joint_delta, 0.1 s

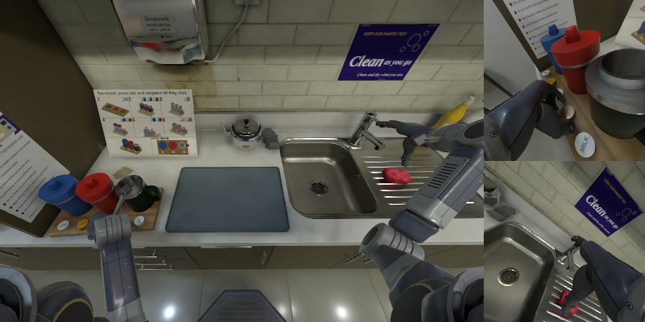R joints 41 47 3 84 30 -92 -34, 540 -484 223, 21 0 -98, 98 1 21, 96, tips -12 -11 117, 26 138 102, 4 140 113, -16 134 108, -36 121 88. L joints 17 -10 9 115 -27 -68 67, 369 426 36, 34 5 -94, -10 -99 -9, 29, tips 15 -16 124, 15 -77 125, 6 -43 74, -10 -40 64, -21 -39 59. Torso joints 692. Base. Head 0 49. Camera 111 -1 650, 66 0 -75, 0 -100 0

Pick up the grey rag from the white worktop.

Ri500501499m499500500r500499500l500500500 L500500500500500500500501t500500500i500500500m500500500r500500502l500500500 B500500500
